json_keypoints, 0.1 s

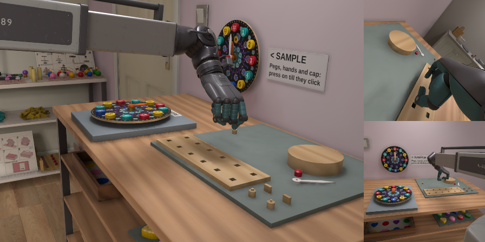R 730 -86 82, -2 -2 -100, -4 -100 2, 11, tips 18 27 104, 18 69 105, 6 36 87, -9 31 78, -18 33 70. Base. Camera 137 -738 350, 55 79 -27, 82 -57 2
{"arm": {"points": [732.1, -83.6, 202.4, 730.9, -70.2, 82.1, 729.6, -101.1, 82.7], "thumb": [17.6, 26.8, 104.1], "index": [17.7, 68.9, 105.3], "middle": [6.3, 36.5, 87.0], "ring": [-8.9, 31.2, 78.3], "little": [-18.5, 32.5, 69.7]}, "base": [0.0, 0.0, 0.000]}

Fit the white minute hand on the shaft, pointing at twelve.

{"arm": {"points": [739.9, -142.3, 195.0, 740.0, -130.0, 74.6, 736.6, -160.9, 75.5], "thumb": [17.5, 26.6, 104.2], "index": [17.6, 68.9, 105.2], "middle": [6.3, 36.5, 87.1], "ring": [-8.9, 31.0, 78.2], "little": [-18.2, 32.6, 69.9]}, "base": [0.2, 0.0, 0.000]}
